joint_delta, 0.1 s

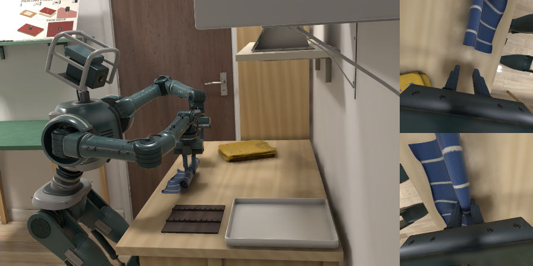R joints 85 13 -79 95 85 -99 -10, 422 9 47, 0 0 -100, 100 2 0, 19. L joints 120 56 -115 112 -64 73 -41, 417 200 95, -1 -26 -96, -100 0 1, 30. Torso joints 256. Base. Camera 775 -1588 591, -18 95 -24, 98 17 -6

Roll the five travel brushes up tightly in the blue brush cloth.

R537488516451528479472496 B500500500
